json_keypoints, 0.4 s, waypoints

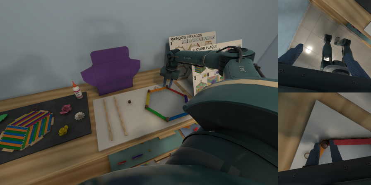R 426 -596 38, 1 1 -100, -94 -33 -1, 26. L 275 220 332, 0 0 -100, 0 -100 0, 110. Base. Head -41 42. Camera 92 -55 523, 56 -49 -67, -66 -75 0
{"right": {"points": [424.5, -597.3, 157.7, 447.2, -588.5, 37.9, 404.1, -603.7, 37.4]}, "left": {"points": [275.2, 219.9, 451.8, 275.1, 154.8, 331.8, 275.2, 284.8, 331.7]}, "base": [0.0, 0.0, 0.000], "head": [-0.721, 0.736]}

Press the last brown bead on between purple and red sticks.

{"right": {"points": [427.6, -583.4, 179.5, 450.1, -576.2, 59.7, 406.7, -590.5, 59.4]}, "left": {"points": [275.3, 219.7, 451.5, 275.2, 154.6, 331.6, 275.3, 284.6, 331.5]}, "base": [-0.1, -0.1, 0.000]}
